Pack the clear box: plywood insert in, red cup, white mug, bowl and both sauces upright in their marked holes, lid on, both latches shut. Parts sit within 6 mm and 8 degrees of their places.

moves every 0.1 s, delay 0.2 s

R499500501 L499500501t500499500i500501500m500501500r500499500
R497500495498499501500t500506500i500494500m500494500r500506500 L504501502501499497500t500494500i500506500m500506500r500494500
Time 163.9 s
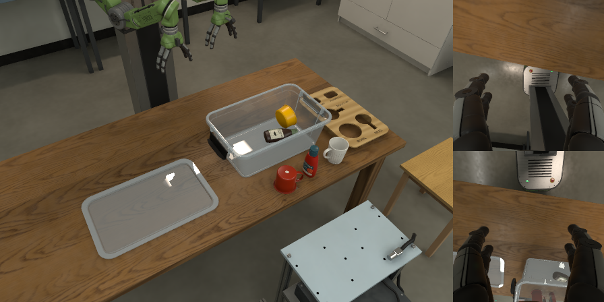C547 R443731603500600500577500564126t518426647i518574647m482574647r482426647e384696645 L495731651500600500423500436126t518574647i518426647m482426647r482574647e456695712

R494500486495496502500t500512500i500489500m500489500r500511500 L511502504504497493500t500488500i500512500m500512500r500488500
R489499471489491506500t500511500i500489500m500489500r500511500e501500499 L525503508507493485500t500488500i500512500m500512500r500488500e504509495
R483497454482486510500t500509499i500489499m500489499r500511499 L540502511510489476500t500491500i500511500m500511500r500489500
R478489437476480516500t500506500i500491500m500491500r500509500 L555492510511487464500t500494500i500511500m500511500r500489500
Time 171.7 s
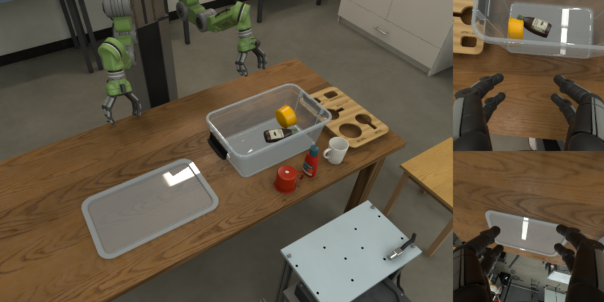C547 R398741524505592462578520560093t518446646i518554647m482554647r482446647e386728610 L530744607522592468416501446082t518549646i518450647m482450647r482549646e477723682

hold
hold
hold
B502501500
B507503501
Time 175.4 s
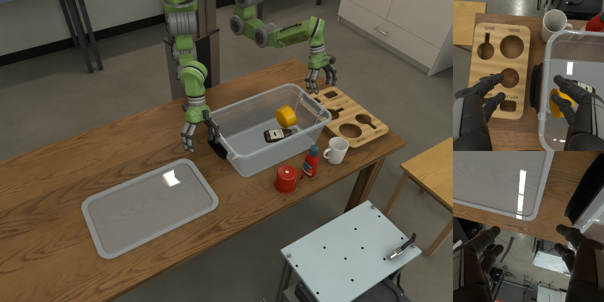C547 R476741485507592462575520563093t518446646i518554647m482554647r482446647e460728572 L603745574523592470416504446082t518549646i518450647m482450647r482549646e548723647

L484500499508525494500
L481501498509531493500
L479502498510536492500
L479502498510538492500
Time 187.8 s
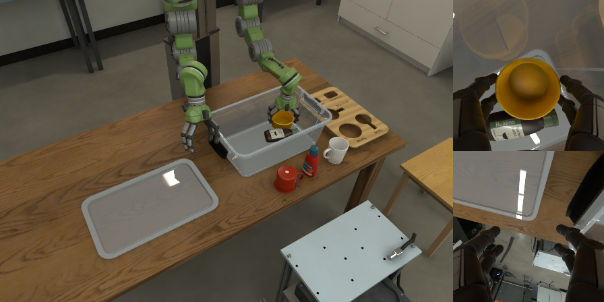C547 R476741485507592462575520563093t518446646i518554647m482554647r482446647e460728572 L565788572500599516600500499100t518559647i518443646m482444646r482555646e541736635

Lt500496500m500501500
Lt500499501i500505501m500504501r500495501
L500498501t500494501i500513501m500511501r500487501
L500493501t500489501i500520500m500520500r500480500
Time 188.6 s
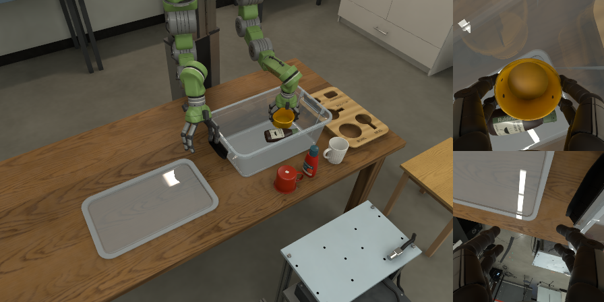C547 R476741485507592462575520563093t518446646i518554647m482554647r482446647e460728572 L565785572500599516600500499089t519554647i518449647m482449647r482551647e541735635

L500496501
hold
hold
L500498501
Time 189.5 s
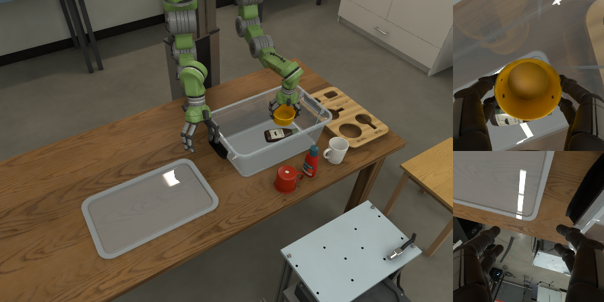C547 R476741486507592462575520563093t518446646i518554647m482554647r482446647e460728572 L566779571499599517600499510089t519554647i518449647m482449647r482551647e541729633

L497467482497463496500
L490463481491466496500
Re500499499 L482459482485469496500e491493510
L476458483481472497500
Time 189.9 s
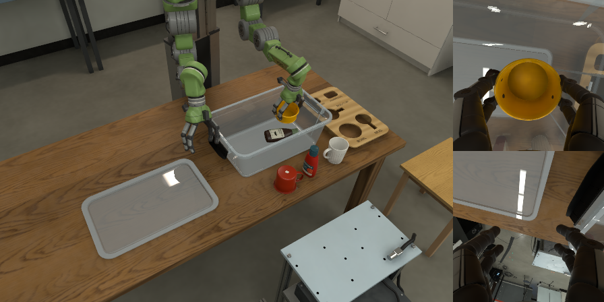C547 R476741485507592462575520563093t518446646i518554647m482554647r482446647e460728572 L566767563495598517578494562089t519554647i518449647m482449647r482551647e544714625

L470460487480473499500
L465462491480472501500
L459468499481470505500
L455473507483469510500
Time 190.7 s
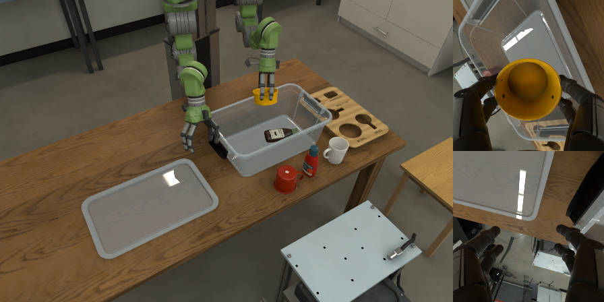C547 R476741485507592462575520563093t518446646i518554647m482554647r482446647e460727572 L537737556497593462498538593089t519554647i518449647m482449647r482551647e531723643

L464513546502476517500
L470518549505478515500
L477525548509479513500
L482532545512481510500
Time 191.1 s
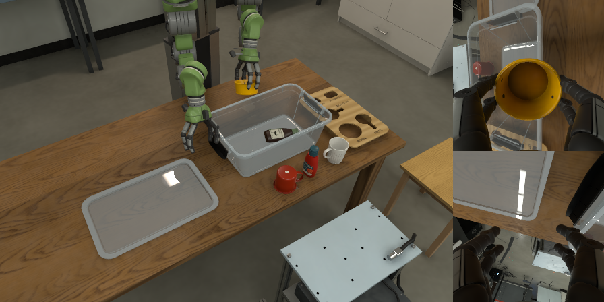C547 R476741485507592462575520563093t518446646i518554647m482554647r482446647e460728572 L518739576491589455449534579089t519554647i518449647m482449647r482551647e527733666

L488540538514483507500
L493547533516484505500
L498553527519486503500
L502555521520488501500
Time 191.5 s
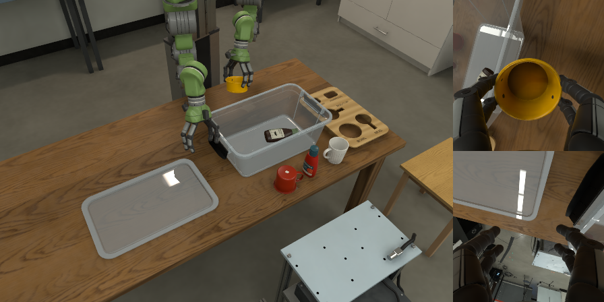C547 R476741486507592462575520563093t518446646i518554647m482554647r482446647e460728572 L511751592490593465427517566089t519554647i518449647m482449647r482551647e528734678

L502552515516491500500
L501545511510494499500
L501532507505497499500
L501519503
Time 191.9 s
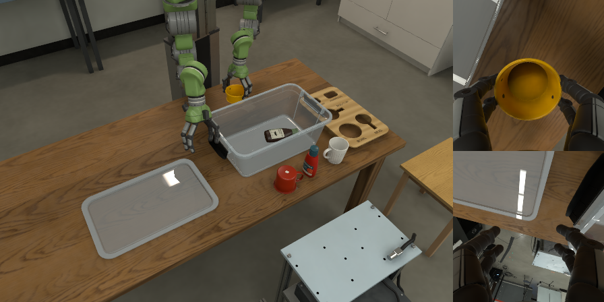C547 R476741485507592462575520563093t518446646i518554647m482554647r482446647e460728572 L512774602493599489415500553089t519554647i518449647m482449647r482551647e529734681

L500508501t499489501i501516500m501519500r501481499
hold
Li501516500m501519499r501481499
L500499501i501516500m501519499r501481499
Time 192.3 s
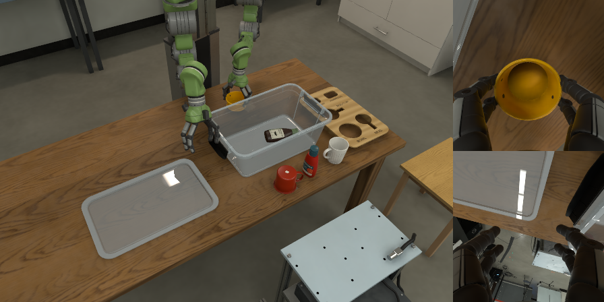C547 R476741486507592462575520563093t518446646i518554647m482554647r482446647e460728572 L512785604494600494414498551089t519554647i518449647m482449647r482551647e529737682

Li501516500m501519499r501482499
L500502501i501516500m501519500r501482500
L500505502499499500500i501516500m501519500r501482500
L500509502i501516500m501519500r501481500
L500511501i501516500m501519499r501481499
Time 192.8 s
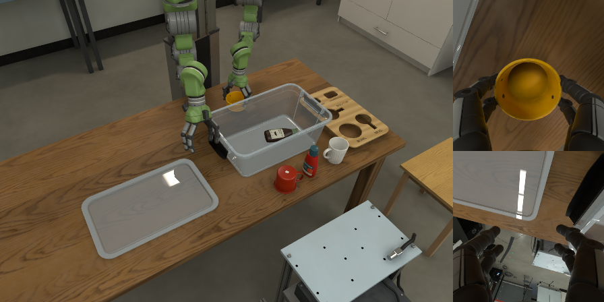C547 R476741485507592462575520563093t518446646i518554647m482554647r482446647e460728572 L512785604494600494414498551089t518554647i518449647m482449647r482551647e529737682

L500509501i501516500m501519499r501481499
L500506501i501516500m501519499r501481499
L500503501i501516500m501519500r501482500
Li501516500m501519500r501482500
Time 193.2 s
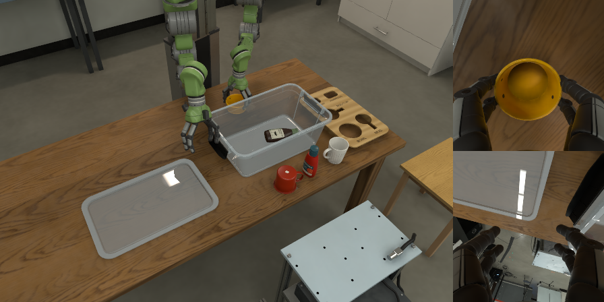C547 R476741485507592462575520563093t518446646i518554647m482554647r482446647e460728572 L512789604494600493413498550089t518554647i518449647m482449646r482551647e529739683

Li501516500m501519500r501482500
Li501516500m501519499r501481499
Lt499492500i501512500m501515500r501486500
Lt500497500i500504500m500505500r500495500
L499498501t500501500i500499500m500499500r500501500
Lt500501500i500499500m500499500r500501500
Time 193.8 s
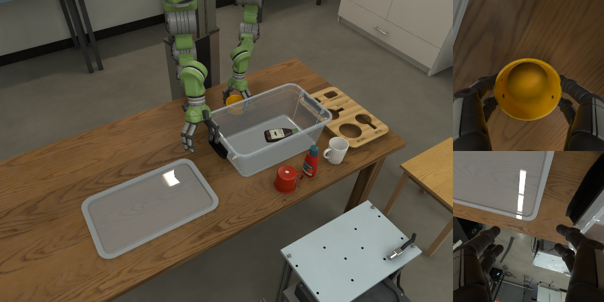C547 R476741485507592462575520563093t518446646i518554647m482554647r482446647e460728572 L512790604494600493413498550090t518554647i518448647m482449646r482551647e529739683

Lt500502500i500499500m500498500r500502500
Lt500502500i500498500m500498500r500502500
Lt500505500i500494500m500494500r500506500
L501495502t500509500i500489500m500490500r500511500
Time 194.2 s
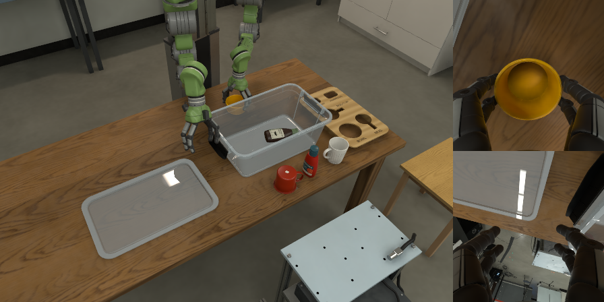C547 R476741485507592462575520563093t518446646i518554647m482554647r482446647e460728572 L512790604494600493413498550094t518557647i518446646m482446646r482553647e529739683

R501499502 L501487502t500507500i500491500r500509500
R504500504500499501500 L501475502t500503500
R509501507501498501500 L502466503499500499500
R519504512503497502500 L505464504492499495500
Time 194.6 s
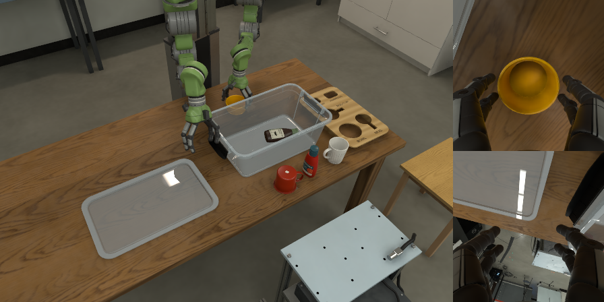C547 R476741486507592462575521563093t518446646i518554647m482554647r482446647e461728572 L512786604494600493413498550112t518565647i518437647m482437647r482563647e529738683

R529506517505496503500 L510465504485498491500
R539508523506494505500 L522466504485498490500
R546510527506493506500 L535467503489498490500
R549513530507492506500 L545469500493497490500
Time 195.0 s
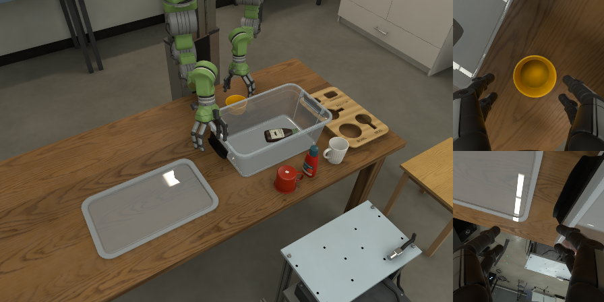C547 R486744491505594467571520568093t518446646i518554647m482554647r482446647e463727573 L516770604502597478413513548112t518564647i518436647m482436646r482564647e531735688

R549514532507492507500 L550470498495497490500
R549514533507491507500 L553471496496497490500
R548514534506491507500 L554474494497497491500
R546515536506491508500 L555477492497498491500
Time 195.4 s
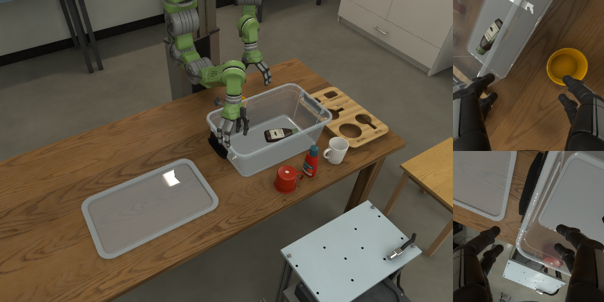C547 R508750504498597477560519578093t518446646i518554647m482554647r482446647e472724576 L536757603516593468414529542112t518564647i518436647m482436646r482564647e529737691

R545516538505490508500 L556479490496498492500
R544517539505490508500e525498507 L557481490496498492500
R543517540504490509500e527497507 L558483491497498493500
R542518540503489509500e527492509 L559485492497497494500
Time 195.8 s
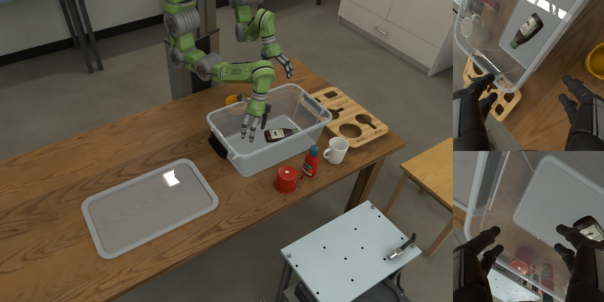C547 R528757519489598484546519587093t518446646i518554647m482554647r482446647e482721579 L560747599527589463417540538112t518564647i518436647m482436646r482564647e525737682

R542519541503488509500 L560486493497498494500
R541520541502487509500e530492511 L560489494497498494500
R540520541501486508500e533496512 L560490495497498495500
R537520537502485509500 L561491496496498495500
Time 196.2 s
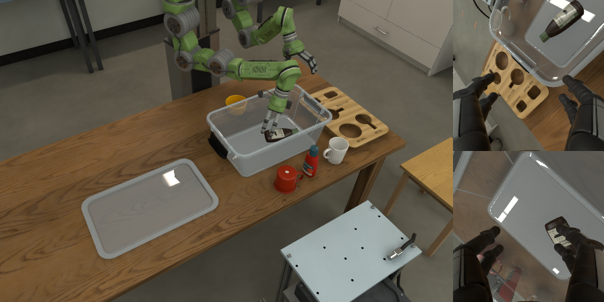C547 R547765536476596486527520594093t518446646i518554647m482554647r482446647e494718582 L586741594534585461419548534112t518564647i518436647m482436646r482564647e530737669

R533518531504484511500 L559492497496499495500
R528514522509482513500 L552493498497499496500
R520511512512482514500 L542495498498499497500
R507512503511486512500 L528496498498499497500
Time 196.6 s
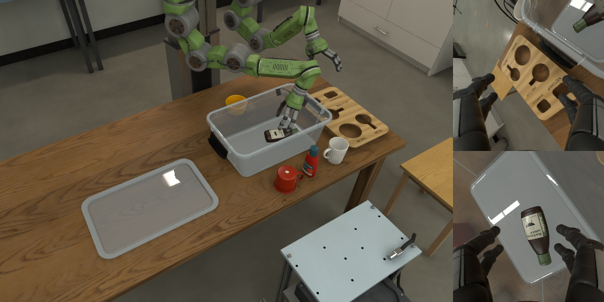C547 R564774551461591485497515599093t518446646i518554647m482554647r482446647e515714586 L614737591540581458421554530112t518564647i518436647m482436646r482564647e545736657

R496515497509490509500 L517497499
R491515496505495504500 L507498500
R491511497502498500500
R494505499
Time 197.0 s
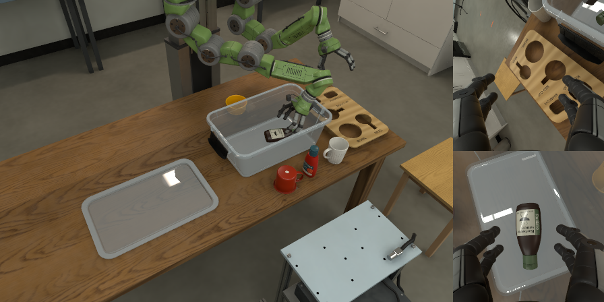C547 R565780552450586490481500598093t518446646i518554647m482554647r482446647e524711583 L623737591541580457422556528112t518564647i518436647m482436646r482564647e550735655

hold
hold
R499500500
hold
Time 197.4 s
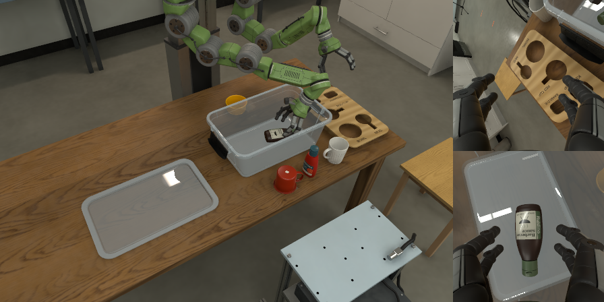C547 R564782551451587490480500598093t518446646i518554647m482554647r482446647e523713583 L623736591542580457422556528112t518564647i518436647m482436646r482564647e550735655

hold
hold
R497499500 L497498500
R497499499 L496498499
L497499499
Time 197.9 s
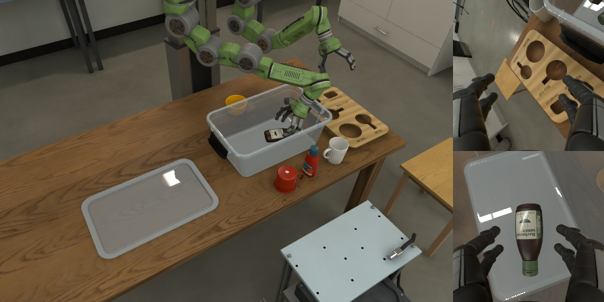C547 R564782551451587490480500598093t518446646i518554647m482554647r482446647e523713583 L623736591542580457422556528112t518564647i518436647m482436646r482564647e550735655

hold
hold
R495504500t500504500i500499500m500499500r500501500
R491510500t500508500i500495500m500495500r500505500
R487518499t500507500e490520501
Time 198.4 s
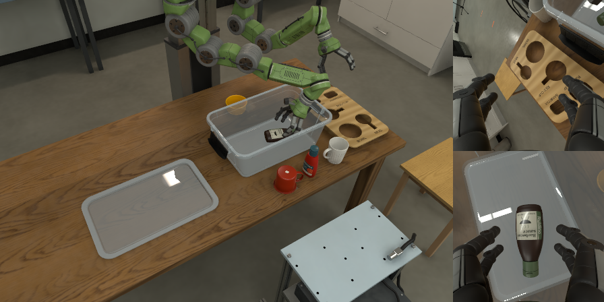C547 R563782551451587490480500598093t518446646i518554647m482554647r482446647e523714583 L623736590542580457422556528112t518564647i518436647m482436646r482564647e550735655

R485522498t500503500i500495500m500495500r500505500e488524501 Le502500498
R487519498i500495500m500495500r500505500
R491512498i500495500m500495500r500505500
R494507499t500501500i500495500m500495500r500505500
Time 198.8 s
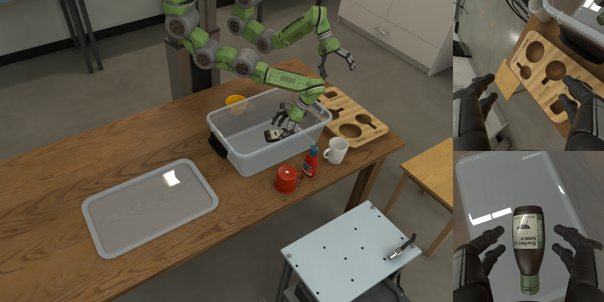C547 R559789551451587490480500598081t518453646i518550647m482550647r482450647e518721583 L623736590542580457422556528112t518564647i518436647m482436646r482564647e550736655

Rt500502500i500495500m500495500r500505500
Rt500503500i500495500m500495500r500505500
Rt500503500i500495500m500495500r500505500
Rt500504500i500495500m500495500r500505500
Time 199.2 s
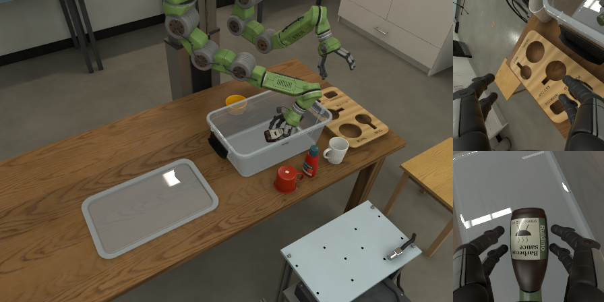C547 R557793550451587490480500598075t518453646i518544647m482544647r482455647e517724583 L623736590542580456422556528112t518564647i518436647m482436646r482564647e550736655

Rt500505500i500495500m500495500r500505500
Rt500505500i500495500m500495500r500505500
Rt500505500i500495500m500495500r500505500
Rt500505500i500495500m500495500r500505500
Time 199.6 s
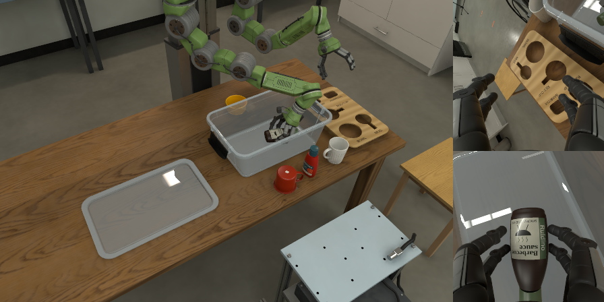C547 R557793550451587490480500598065t518458646i518539647m482539647r482460647e517724583 L623736590542580456422556528112t518564647i518436647m482436646r482564647e550736655

Rt500505500i500495500m500495500r500505500
Rt500499500i500500499m500495500r500505500
R499498500t500504500i500494499m500494499r500505499
R499493500t500511498i500483496m500485496r500515497
R499488500t500518496i500474494m500476493r500524494
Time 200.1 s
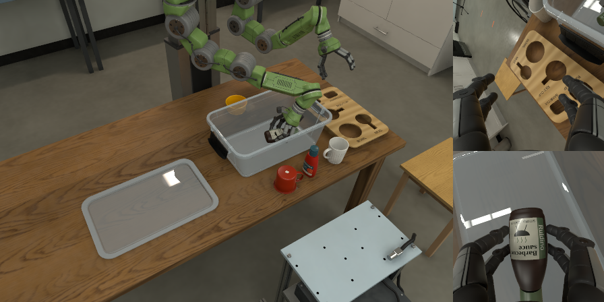C547 R557793550451587490480500598059t518462647i518536647m482535647r482464647e517724583 L623736590542580456422556528112t518564647i518436647m482436646r482564647e550736655

R499484501t500519496i500474493m500474493r500526493
R498485501m500477494
R498490500t500510498i500474493m500484496r500527493
hold
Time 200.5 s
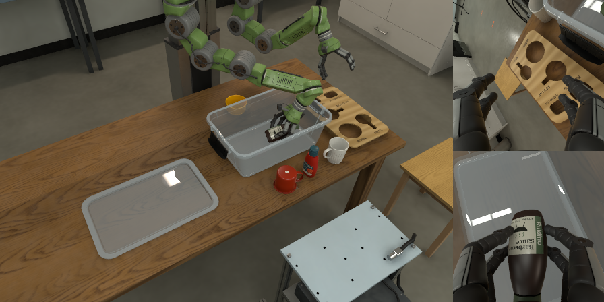C547 R557788550451587490480500598046t519470645i518532646m482526645r482466646e516722584 L623736590542580457422556528112t518564647i518436647m482436646r482564647e550736655

hold
Rm500485496r500525493
L499499501t500499500i500501500
R499496501 L502499505
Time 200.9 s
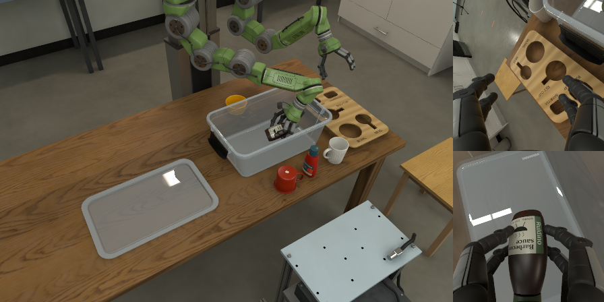C547 R557787550451587490480500598046t519470645i518532646m482526645r482466646e516720584 L623736590542580457422556528112t518564647i518436647m482436646r482564647e550736655

R500493500500500498500r500526493 L508499510501500501500
R503482499502497491500e486505501 L517500517502499503500
R506471498505494484500e476504501 L526500525502499503500e509495501
R508463501507493481500i500475492 L534501534503499504500
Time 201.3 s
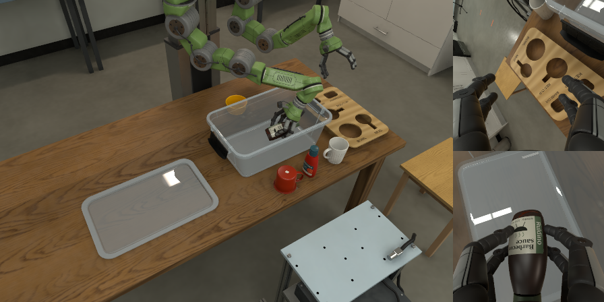C547 R557785550453588490480500598046t519470645i518532646m482526645r482466646e516720584 L626736593541581457421555528110t518563647i518437647m482436646r482564647e551735655

R511459505507493481500 L540501540504498505500
R516457511507494484500 L544501543504498505500
R519456517507495487500 L543501542504498505500
R520456524508496489500 L538501537504499504500
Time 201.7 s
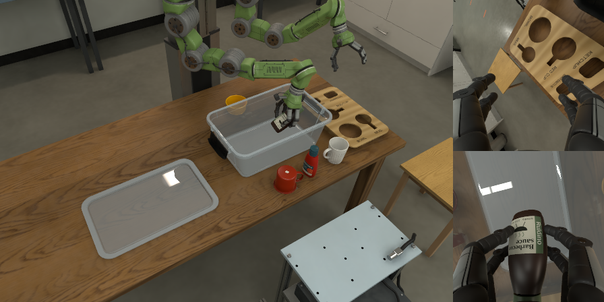C547 R563769551481598495469499595046t519470645i518532646m482526645r482466646e506720585 L642737608536585462417548529110t518563647i518437647m482436646r482564647e561730657

R520457530508497491500e502483501 L530500530504499503500e527489505
R518460535507496492500m500486497 L519499521
R516462539507496492500 L511498512501499501500
R513467544508496491500e497477512 L504497505501499500500e506497500
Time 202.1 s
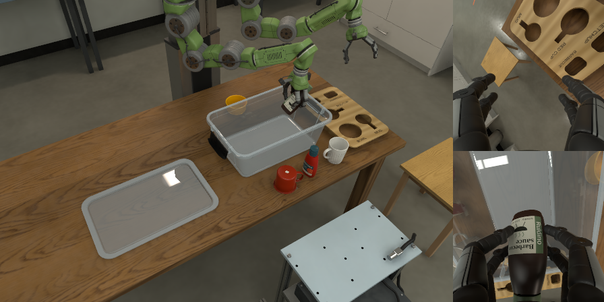C547 R573751562497600504463495593046t519470645i518532646m482526645r482466646e505712586 L658739622530589467414540531110t518563647i518437647m482436646r482564647e574723660

R510473547508495491500
R505480550508495490500
R500486553508495490500r500527492e489513515 L498500500e501500499
R495494554508495490500
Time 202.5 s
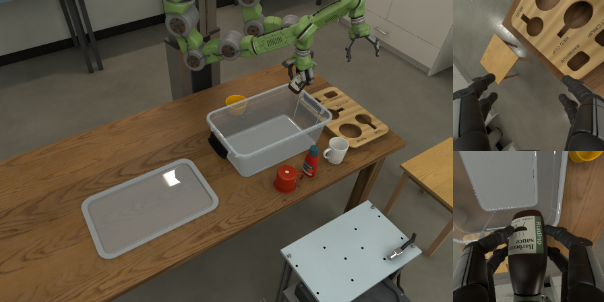C547 R580738582510598514455492589046t519470645i518532646m482526645r482466646e504704592 L660738625530590468413540530110t518563647i518437647m482436646r482564647e577721661

R490503552507494490500
R484510551507494490500r501525493
R478517548506495490500i501474492
R476525543506495490500
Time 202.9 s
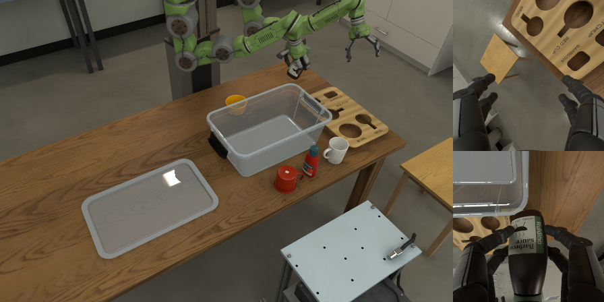C547 R578737605524594525447491584046t519470645i518532646m482526645r482466646e497712600 L660738625530590469413540530110t518563647i518437647m482436646r482564647e577721661

R476532537505495490500m501486496
R479539529505495490500i501474492m501486496r501525493
R482544522505495490500i501474492m501486496r501525493
R486549514504495490500i501474492m501486496r501525493
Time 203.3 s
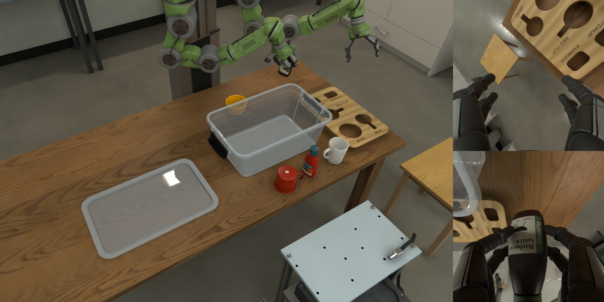C547 R570749623537587533440495580046t519470645i518532646m482526645r482466646e481728606 L660738625530590468413540530110t518563647i518437647m482436646r482564647e577721661

R490552507503496489500i501474492m501486496r501525493
R494549502503497491500i501474492
R496542500502499494500i501474492
R498530499i501474492m501486496r501525493
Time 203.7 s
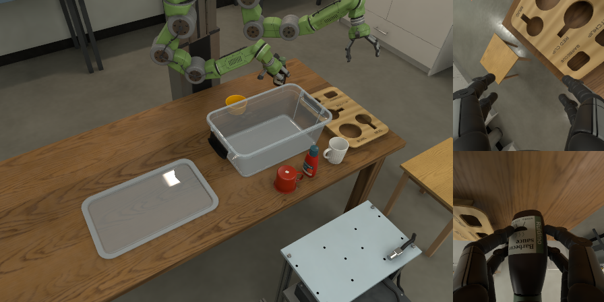C547 R565772629548578541434501575046t519470645i518532646m482526645r482466646e462746607 L660738624531590469413540530110t518563647i518437647m482436646r482564647e577721661

R499518499i501474492m501486497
R499507500500500500500i501474492m501486497r501526493
Ri501474492m501486497r501526493
hold
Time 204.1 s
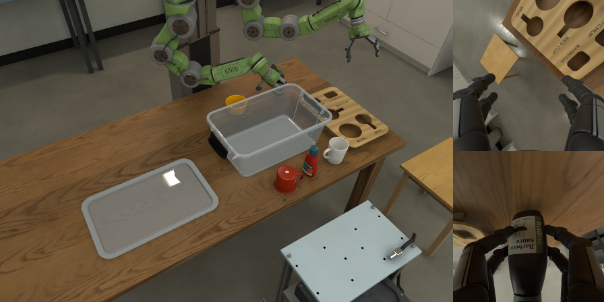C547 R565781629549576542434502575046t519470645i518532646m482526645r482466646e459750607 L660738625531590469413540530110t518563647i518437647m482436646r482564647e577721661

hold
R499501500500499501500
R500503500
R500506500
R499509500
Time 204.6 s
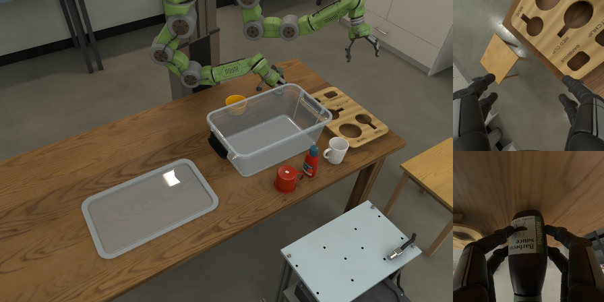C547 R565782629548577542433501574046t519470645i518532646m482526646r482466646e459750607 L660738625531590469413540530110t518563647i518437647m482436646r482564647e577721661

R498509500
R498506500500500500500
hold
R499500500i501474492m501486496r501525493
